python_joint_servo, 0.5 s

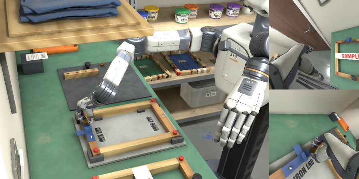R joints 89 34 -101 68 60 -95 116, 667 -345 64, 0 0 -100, 17 -99 0, 17, tips 14 30 124, 24 62 125, 6 61 125, -10 42 56, -22 42 51. L joints 110 41 -71 84 71 -102 50, 611 254 412, 0 0 -100, -97 -24 0, 96, tips 15 12 123, 21 -106 124, 4 -106 125, -13 -107 122, -28 -104 102. Torso joints 629. Base. Camera 1208 550 924, -56 -62 -56, -76 65 5
right.servo_j([1.550, 0.601, -1.762, 1.194, 1.043, -1.655, 2.025])
right.gripper.move(0.017)
right.move_thumb(0.014, 0.030, 0.124)
right.move_index(0.024, 0.062, 0.125)
right.move_middle(0.006, 0.061, 0.125)
right.move_ring(-0.010, 0.042, 0.056)
right.move_little(-0.022, 0.042, 0.051)
left.servo_j([1.920, 0.720, -1.234, 1.469, 1.232, -1.781, 0.875])
left.gripper.move(0.096)
left.move_thumb(0.015, 0.012, 0.123)
left.move_index(0.021, -0.106, 0.124)
left.move_middle(0.004, -0.106, 0.125)
left.move_ring(-0.013, -0.107, 0.122)
left.move_little(-0.028, -0.104, 0.102)
torso.move(0.629)
base.move(0.000, 0.000, 0.000)

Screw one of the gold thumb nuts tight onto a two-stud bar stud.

right.servo_j([1.543, 0.573, -1.758, 1.143, 1.063, -1.686, 2.069])
right.gripper.move(0.025)
right.move_thumb(0.014, 0.026, 0.124)
right.move_index(0.024, 0.067, 0.125)
right.move_middle(0.006, 0.066, 0.125)
right.move_ring(-0.011, 0.042, 0.057)
right.move_little(-0.022, 0.042, 0.050)
left.servo_j([1.916, 0.723, -1.234, 1.477, 1.232, -1.779, 0.879])
torso.move(0.632)
